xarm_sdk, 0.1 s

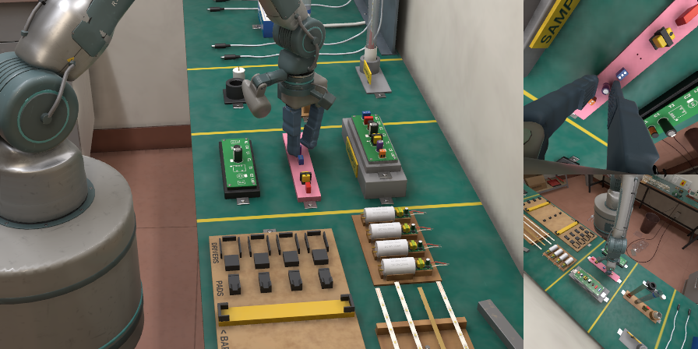R 581 -60 830, -1 0 -100, -98 19 1, 21. Camera -552 -1065 1734, 60 59 -54, 69 -72 0
arm.set_servo_cartesian([580.8, -60.5, 829.5, 179.4, 0.0, -100.8])
arm.set_gripper_position(203)

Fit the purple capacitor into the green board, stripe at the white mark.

arm.set_servo_cartesian([582.7, -60.9, 826.0, 179.5, 0.0, -100.8])
